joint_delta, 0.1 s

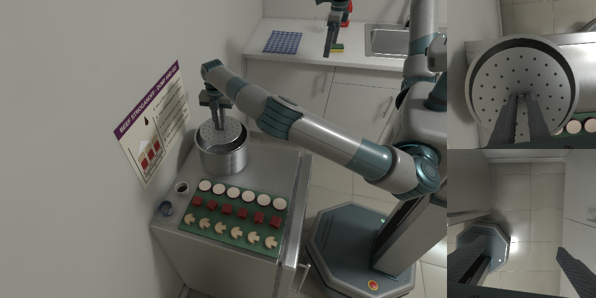R joints -15 131 39 109 -47 92 -140, 450 -355 343, 0 0 -100, 0 -100 0, 128. L joints 120 18 -125 61 -53 84 -44, 743 182 203, 0 0 -100, -97 -23 0, 17. Torso joints 622. Base. Camera 283 869 939, 38 -57 -73, -88 -47 -9

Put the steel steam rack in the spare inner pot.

L497501499503498496501483 B500500500
